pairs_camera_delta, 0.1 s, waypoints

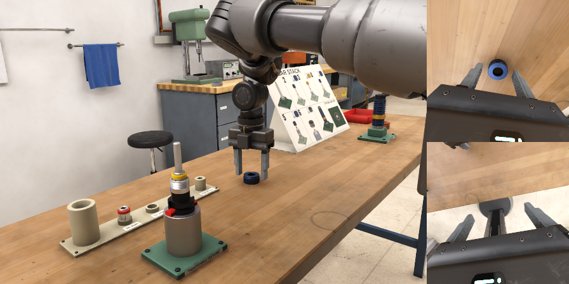R 315 -141 760, 4 96 27, 67 -23 71, 110. L 101 81 910, 4 96 27, 83 12 -55, 65. Base. Camera 1154, -4 -96 -27

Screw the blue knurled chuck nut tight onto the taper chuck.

R: position x=+0 y=+0 z=+0 | L: position x=+1 y=+9 z=+3 rotation rx=-0.1 ry=+0.1 rz=+0.2 | base forward=+0 left=+0 turn_left=+0.0
